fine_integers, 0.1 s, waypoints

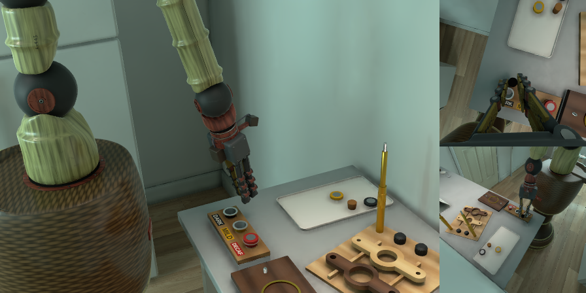R 436 65 857, 20 15 -97, 59 -81 0, 22. Camera 366 -1098 1584, 2 89 -46, 100 -6 -8
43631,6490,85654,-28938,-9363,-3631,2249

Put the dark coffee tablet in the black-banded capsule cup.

42829,6538,85254,-28920,-9397,-3518,2111
